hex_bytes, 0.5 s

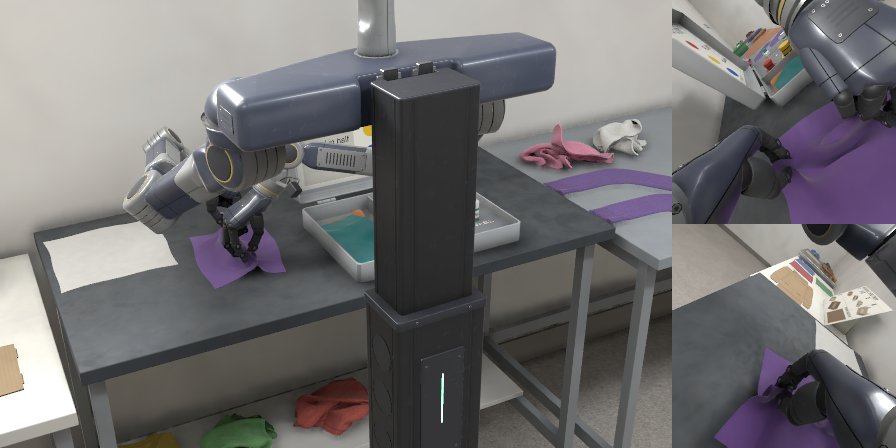R -221 889 1635, 0 100 0, -93 0 -36, 0, tips 14 42 122, 24 54 126, 6 56 123, -10 43 56, -22 42 51. L -281 890 1781, 1 100 0, -93 1 -36, 0, tips 15 -45 122, 23 -57 125, 6 -59 123, -11 -43 56, -22 -42 51. Base. Camera 924, -2 45 89, 100 3 0

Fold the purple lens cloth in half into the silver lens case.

80D7FC6158008017F1FFF800800800800800800800800800800800800800800800807808616800800800FE980080080080080080080180E802800800800800800800800800800
